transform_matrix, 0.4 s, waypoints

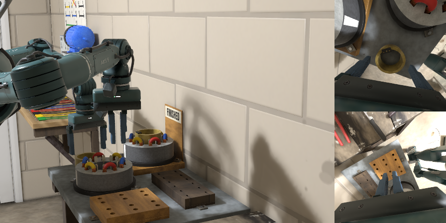R 352 -309 1063, 0 1 -100, -97 25 0, 13. L 390 152 918, 1 0 -100, -98 -19 -1, 104. Base. Camera -1 -1438 1367, 39 90 -20, 92 -40 -2
right matrix: -0.250 -0.968 0.000 0.352 -0.968 0.250 0.005 -0.309 -0.005 0.002 -1.000 1.063; gripper: 0.013
left matrix: 0.191 -0.982 0.006 0.390 -0.982 -0.191 0.003 0.152 -0.002 -0.007 -1.000 0.918; gripper: 0.104
base: 0.000 0.000 0.000

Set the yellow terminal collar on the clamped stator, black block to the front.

left matrix: 0.191 -0.982 0.006 0.389 -0.982 -0.191 0.004 0.152 -0.003 -0.006 -1.000 0.892
